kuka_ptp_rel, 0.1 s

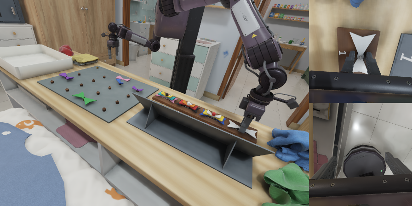R joints 5 0 -19 107 5 -112 29, 441 -110 806, 0 0 -100, -26 -96 0, 110. L joints 68 132 -140 60 -30 41 0, -214 710 818, 0 0 -100, 58 81 0, 25. Torso joints 698. Base. Camera 184 1130 1157, -9 -84 -53, -99 3 12

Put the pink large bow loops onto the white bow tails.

L: PTP_REL {A1 -0.90, A2 0.33, A3 0.78, A4 0.60, A5 -0.14, A6 0.09, A7 0.03}
